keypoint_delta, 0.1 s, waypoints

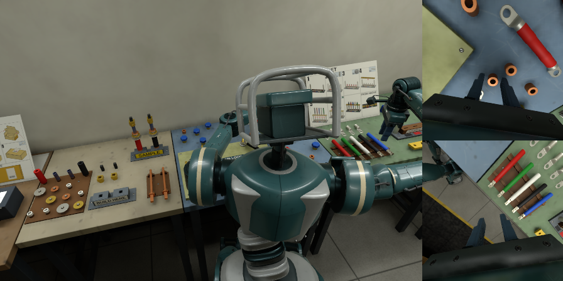R 644 637 798, 0 100 1, 32 -1 95, 33. L 288 804 1024, 0 100 0, 74 0 67, 36. Base. Camera 822, -3 62 79, 100 6 0

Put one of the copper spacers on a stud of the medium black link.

R499500500501501500501500500 L500500500481500484519500516 B500500500
